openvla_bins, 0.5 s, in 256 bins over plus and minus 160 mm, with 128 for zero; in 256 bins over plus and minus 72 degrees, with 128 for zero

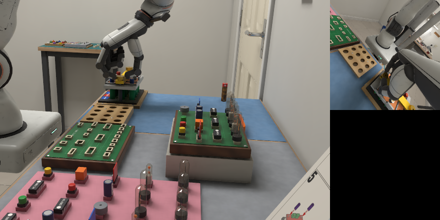R -143 -97 1104, -3 95 32, -96 6 -27, 12, tips 24 43 154, 25 90 156, 9 62 97, -14 57 86, -31 58 77. Base. Camera 338, 4 -95 -31

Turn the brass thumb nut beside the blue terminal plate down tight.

127 128 126 132 30 96 22 128 128 128 128 128 128 127 128 132 128 128 131 128 128 131 128 128 128
